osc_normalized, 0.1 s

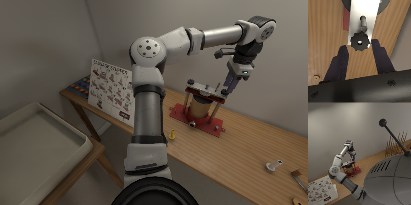R 691 -315 277, 0 0 -100, 99 -15 0, 39. Base. Camera 251 1 614, 71 1 -70, 1 -100 0

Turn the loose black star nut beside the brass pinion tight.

[-0.001, 0.002, -0.070, 0.003, 0.000, 0.006, 0.30, 0.000, 0.000, 0.000]
